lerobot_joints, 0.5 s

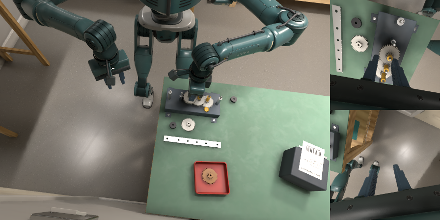R joints 98 41 -86 101 -83 98 -148, 460 -172 162, 1 0 -100, 48 -88 1, 37. L joints 95 31 -92 99 94 -90 -27, 460 104 109, 1 0 -100, -100 8 -1, 29. Torso joints 366. Base. Camera 820 -14 735, -42 3 -91, -3 100 5
{"right_j1.pos": 97.7, "right_j2.pos": 41.4, "right_j3.pos": -86.0, "right_j4.pos": 100.9, "right_j5.pos": -83.1, "right_j6.pos": 97.8, "right_j7.pos": -148.4, "right_grip.pos": 34, "left_j1.pos": 94.9, "left_j2.pos": 31.4, "left_j3.pos": -91.8, "left_j4.pos": 98.6, "left_j5.pos": 94.0, "left_j6.pos": -90.0, "left_j7.pos": -27.5, "left_grip.pos": 26, "t1.pos": 366.4, "forward.pos": 0.0, "left.pos": 0.0, "turn_left.pos": 0.0}

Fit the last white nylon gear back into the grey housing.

{"right_j1.pos": 97.7, "right_j2.pos": 41.4, "right_j3.pos": -86.0, "right_j4.pos": 100.9, "right_j5.pos": -83.1, "right_j6.pos": 97.7, "right_j7.pos": -148.4, "right_grip.pos": 34, "left_j1.pos": 89.3, "left_j2.pos": 23.5, "left_j3.pos": -94.4, "left_j4.pos": 77.0, "left_j5.pos": 90.2, "left_j6.pos": -85.2, "left_j7.pos": -41.0, "left_grip.pos": 26, "t1.pos": 367.2, "forward.pos": 0.0, "left.pos": 0.0, "turn_left.pos": 0.0}
